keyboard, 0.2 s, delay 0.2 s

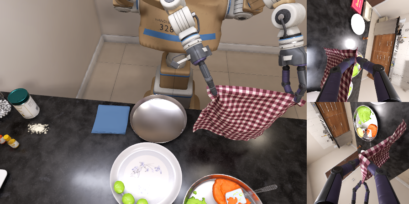R 183 526 426, 41 53 -74, 21 73 65, 0, tips 0 -3 146, 0 11 148. L 422 523 396, 21 72 -66, 11 -69 -72, 0, tips 0 3 146, 0 -10 148. Camera 867, 0 81 59, 100 0 0

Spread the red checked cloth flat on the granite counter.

R> a4 f10 s38 k8 q2 j1 L> a2 f5 s39 k3 l1
